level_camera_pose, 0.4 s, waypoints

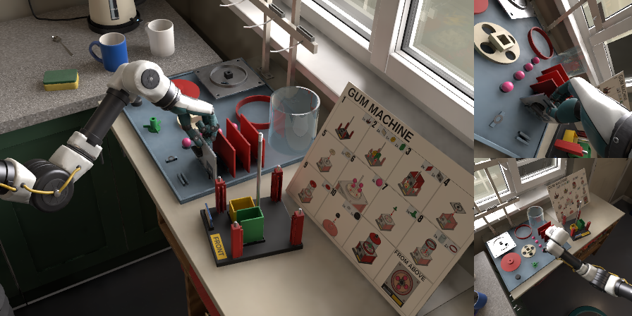R -83 880 1059, 19 94 -28, 85 -1 53, 0, tips 16 41 124, 22 57 125, 4 55 124, -10 40 66, -21 39 59. Base. Camera 969, 0 66 75, 100 0 0
R479720515519594472585499553000t500500500i500500500m500500500r500500500l500500500 B500500500

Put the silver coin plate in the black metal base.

R479718515519594472585499553000t500514494i498493497m501493496r500500499
